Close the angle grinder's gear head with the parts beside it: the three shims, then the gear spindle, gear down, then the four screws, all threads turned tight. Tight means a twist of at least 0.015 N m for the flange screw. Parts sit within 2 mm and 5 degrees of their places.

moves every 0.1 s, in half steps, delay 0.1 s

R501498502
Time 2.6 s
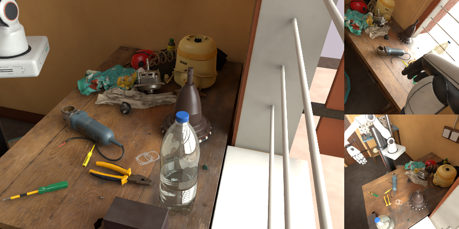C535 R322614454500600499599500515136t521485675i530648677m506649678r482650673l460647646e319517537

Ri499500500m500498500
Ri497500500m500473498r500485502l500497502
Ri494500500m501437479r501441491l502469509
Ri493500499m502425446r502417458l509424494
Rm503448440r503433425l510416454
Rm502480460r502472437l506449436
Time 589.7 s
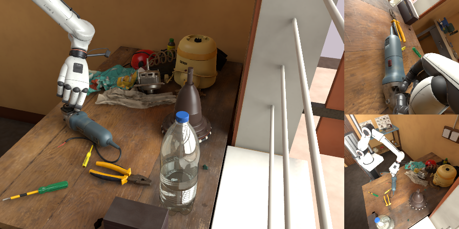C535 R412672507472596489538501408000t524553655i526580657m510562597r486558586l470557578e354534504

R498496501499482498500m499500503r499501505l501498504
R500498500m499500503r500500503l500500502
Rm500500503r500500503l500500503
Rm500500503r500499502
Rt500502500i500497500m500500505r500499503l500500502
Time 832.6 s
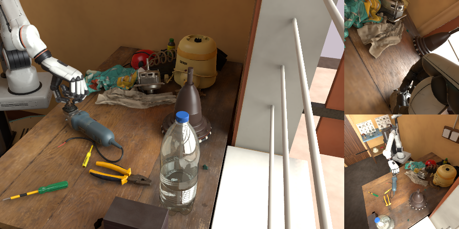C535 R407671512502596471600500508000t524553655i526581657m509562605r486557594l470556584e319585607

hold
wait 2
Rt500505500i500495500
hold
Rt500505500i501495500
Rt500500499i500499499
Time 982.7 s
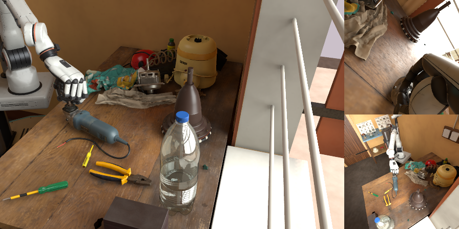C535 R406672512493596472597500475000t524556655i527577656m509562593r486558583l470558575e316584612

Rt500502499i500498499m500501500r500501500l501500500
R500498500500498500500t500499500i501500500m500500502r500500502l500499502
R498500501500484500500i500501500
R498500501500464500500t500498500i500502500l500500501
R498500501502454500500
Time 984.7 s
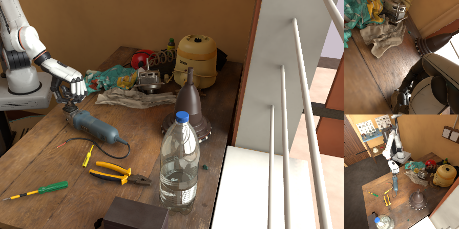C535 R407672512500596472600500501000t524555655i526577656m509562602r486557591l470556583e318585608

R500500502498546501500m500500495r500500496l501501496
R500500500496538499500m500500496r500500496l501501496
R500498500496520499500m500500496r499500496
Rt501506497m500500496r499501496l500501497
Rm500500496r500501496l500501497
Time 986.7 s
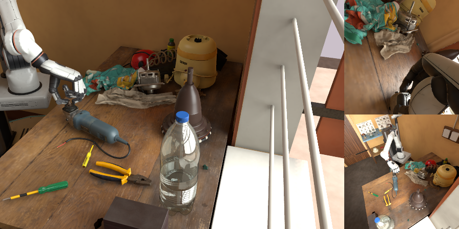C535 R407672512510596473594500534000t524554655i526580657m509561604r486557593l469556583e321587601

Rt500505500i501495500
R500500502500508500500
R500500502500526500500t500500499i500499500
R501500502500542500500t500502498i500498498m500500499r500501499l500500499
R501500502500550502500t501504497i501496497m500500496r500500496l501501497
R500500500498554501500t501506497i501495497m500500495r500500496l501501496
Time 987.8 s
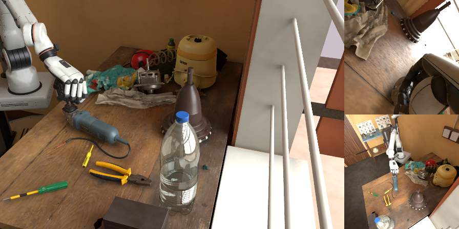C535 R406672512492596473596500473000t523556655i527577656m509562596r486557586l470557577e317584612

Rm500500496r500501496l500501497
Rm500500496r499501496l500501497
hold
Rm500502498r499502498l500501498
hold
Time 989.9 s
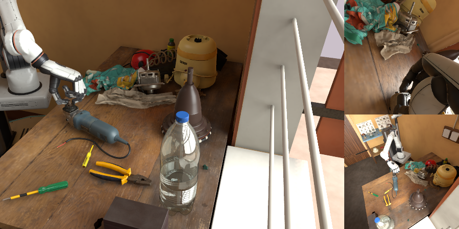C535 R407672512510596473594500535000t524554655i526580657m509561604r486557592l469555584e322587600

R500500502500518500500t500504500i500495500m500500501
R502500500498538500500t500501499i500498499
R502500500498550500500t501503497i501496497m500500497r500501498l501500497
R502502500498554500500t501506496i501494496m500500495r500500496l501501496
R500500502498552501500i501495497r500500496
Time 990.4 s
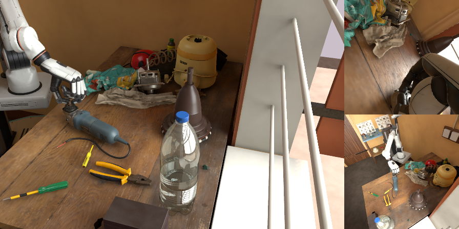C535 R407672512501596472600500505000t524556655i526577657m509561603r486557592l470556583e318585608

R500500502498546501500m500500495r500500496l501501496
R502498500498538500500t502506497m500500496r500500496
R500498500496520499500m500500496r500501496l501501497
Rm500500496r500501496l500501497
Rm500500496r500501496l500501497
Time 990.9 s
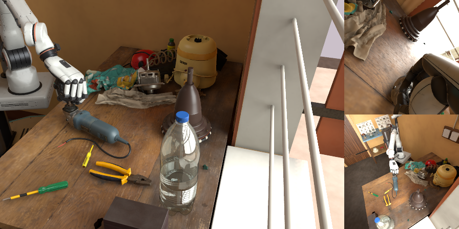C535 R406672512492596473596500473000t524556655i526577656m509562596r486558585l470557577e317584612

R500498502500500500500m500500496r499501496l500501497
Rm500501496l500501497
Rr499502498
Rm500502498r500502498l500501498
Rt501504498i501497498m500501499r500501499l500500499
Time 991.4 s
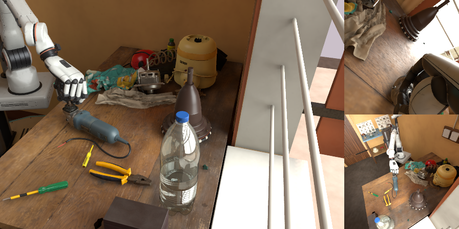C535 R406672512492596473596500473000t524556655i526577656m509563590r486560580l469559573e317584612

R500500502500498500500t500501500i500499500m500499501r500499501l500500501
R500500502500490500500t500499500i500501500
R498500501500474500500t500498500i500502500
R498500501500458500500i500502500
R498500501500450500500
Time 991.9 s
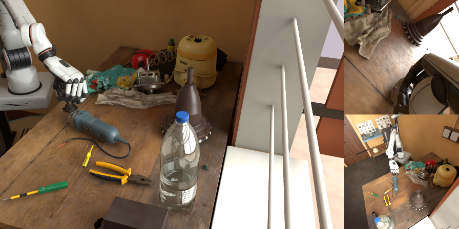C535 R406672512497596471600501491000t524554655i527579656m509562591r486559581l468559574e317585610

R498500501502446499500t500499500m500499507r500500504l500499502
R498498500502446499500m500500509r500499506l502496505
R498500500502450499500i499501500m500500509r500499504l501498504
R500500500504468499500m500500503r500497505l502497505
Rm500500503r500498505l501498504
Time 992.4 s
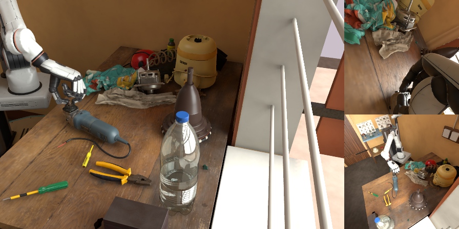C535 R407672512511595472594500535000t524553655i526580657m509561600r486557587l470556579e321587601

Rm500500503r500500503
Rr500500502l500500502
Rm499501503r500501502l500501502
Rr500501502
Rt500505500i500495500r500501502l500501502
R500498502498502501500
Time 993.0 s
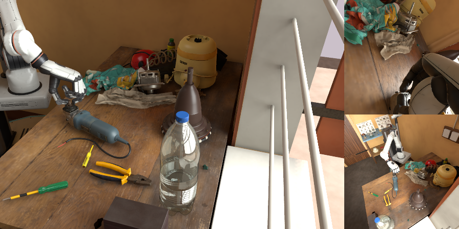C535 R407672512510596473594500535000t524554655i526581657m509562604r486557593l470555584e322587600

R500498502498514501500i501495500m500500501
R501500502500536500500t500500499i500499499
R501500502500550500500t501502498i501497498m500500499r500500498l501500498
R501500502498554500500t501505497i501495497m500500495r500500496l501501496
R502498500498552500500r500500496
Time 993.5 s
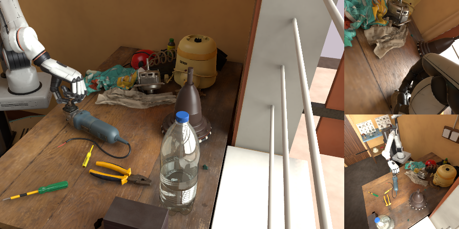C535 R407672512501596472600500507000t524556655i527578657m509561604r486557592l470555584e318585608

R500500500498548500500t502506497m500500495r500500496l501501496
R500500500498542501500m500500496r500500496l501501497
R500498502496524501500m500500496r500501496l501501497
R500498502496508499500m500500496r500501496l500501497
Rm500500496r500501496l500500497
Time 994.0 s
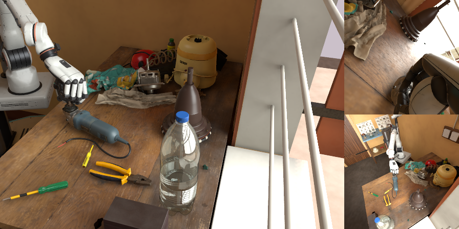C535 R406672512492596473596500472000t524556655i527577656m509562596r486558586l470557578e316584612

Rm500500496r499501496l500501497
Rt501505498i500496499
R500500502500498500500t500502499i500499499m500500501r500500501l500500501
R500500502500494500500t500499500i500501500m500500503r501499503
R500500502500480500500t500498500i500502500
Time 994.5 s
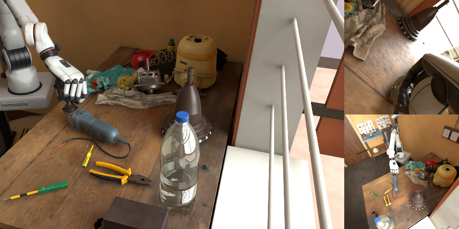C535 R406672512492596472596500473000t523556655i526577656m509561593r486558583l469558575e316584612

R500500502500464500500i500502500r500500501
R498498501502452500500t500498500m500500501l501500501
R498498500502446500500m500500503r500500502l500500502
R498500500502444499500t501499500m500501505r499501505l501498504
R500502502502444499500m500501505l500497504
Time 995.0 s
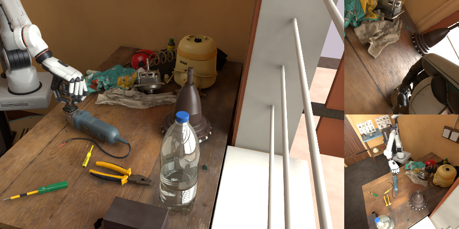C535 R407672512503595470599501513000t523553655i526580656m509561597r487558586l470558577e319585605

R500500500502460499500m500501505r499501504l500498505
R500500500502482500500r500500503l500500503
Rm500500503l501500502
Rm500500503r500499502l501500502
hold
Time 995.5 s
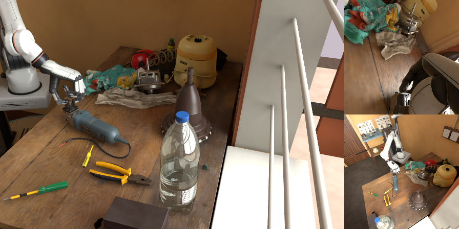C535 R407672512510596473593500536000t524553655i526580656m509562604r486558592l470555584e322587600

hold
Rm500500501
R498500501
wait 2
Rt500501500r500500501
R500500502500502500500t500505500i500496501
R500500502500508500500
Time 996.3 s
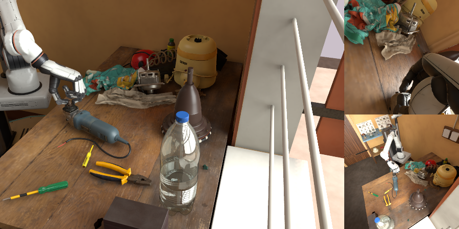C535 R407672513510596473593500536000t524554655i526580656m509562605r486557594l470555585e321587601

R501498502500526500500t500504500i500495500
R502500500500544500500t500500499i500498499
R502500500498554500500t501503497i501497497m500500497r500500497l500501498
R502500500498556500500t502506496i501495496m500499495r500500496l501500496
R502500500498550500500r500500496l501501496
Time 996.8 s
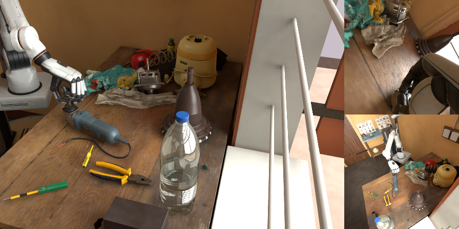C535 R407672512500596472600500501000t523555655i527577657m509562603r486558592l470556583e318585609

R500500500498546501500m500500495r500500496l501501496
R500498500498536501500m500500495r500500496l501501496
R500498502496516499500m500500496r500501496
Rm500500496r500501496l500501497
Rm500500496r500501496l500501497
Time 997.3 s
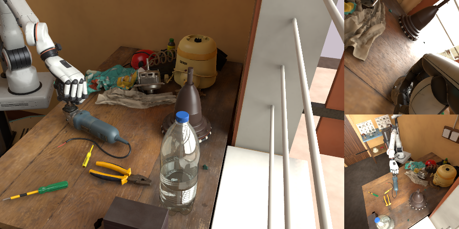C535 R406672512492596473596500471000t524555654i526577656m509562596r486558586l470557577e316584613

Rm500500496r499501496l500501497
Rm500501496r499501497l500501497
Rt501505498i501496498m500501498
Rt500502499i500498499m500500501r500500501l500500501
R500498502500496500500t500499500i500501500m500499502
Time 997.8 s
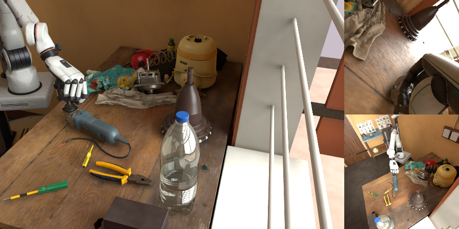C535 R406672512492596472596500471000t524555655i526577656m510563590r486559581l469559573e316584613

R500500502502480500500t500498500m500499502
R498500501502464500500i500502500
R498500501500454500500m500500503r500499502l501499502
R498500501500450498500r500499503
R500498500502448499500t501500500m500501505r500499506l500499502
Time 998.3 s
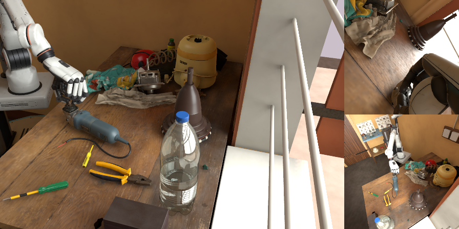C535 R406672513499596470600501500000t523554655i526579656m510561594r486558584l469558576e318585608

R498498500502448499500i500501500m499501506r500499506l500499502
R498500500502460499500m499501506r500500506l500499502
Rm499501505r500500503l500500502
Rm500500503r500500503l501500502
Rm500500503l501500502
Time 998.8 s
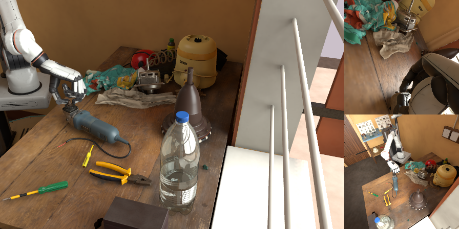C535 R407672512510596472595500532000t524553655i526581656m509563602r486557591l469557579e321586602

Rm500499503r500500502l501499505
Rt500505500i500496500
R500498502500502500500m500500501
R500498502500516500500t500504500i500495500
R502500500500536500500t500500499i500499500
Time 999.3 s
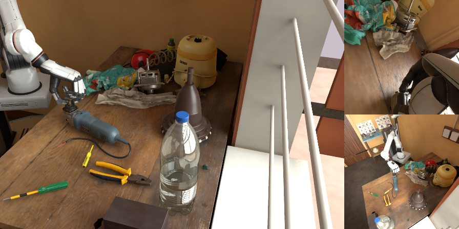C535 R407672512509596473596500529000t524556655i526578657m509561605r486557594l470556584e320586603

R502500500500548502500t500502498i500498498m500500499r500500499l500500499
R502500500498554501500t501505497i501496497m500500496r500500496l501500496
R502500500496552501500t501506497i501495497m500500495l501501496
R502498500496548499500m500500495r500500496l501501496
R500498500498538500500m500500495r500500496l501501497
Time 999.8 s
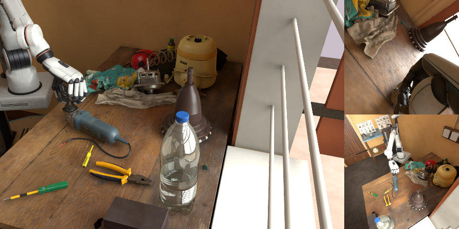C535 R406672512495596472599501484000t524556654i526578656m509562601r486557590l470556580e317584611

R500498502498520500500m500500496r500500496l501501497
Rm500500496r500501496l500501497
Rm500500496r500501496l500501497
R500498500m500500496r500501496l500501497
Rm500501496r499501496l500501497
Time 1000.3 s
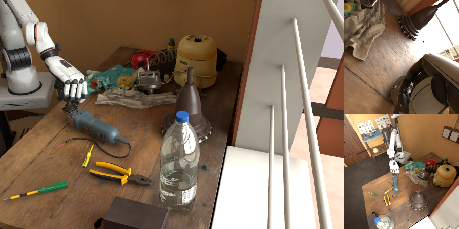C535 R406672512492596473596500471000t523556655i526577656m509562593r486558584l470558575e316584613

Rt501504498i500497499m500500498r500500499l500500499
Rt500501500i500499500m500500502r500500501l500499501
R500500502500492500500t500499500i500501500r500500502l500499502
R498500501500476500500t500498500i500502500r500500502
R498500501500462500500
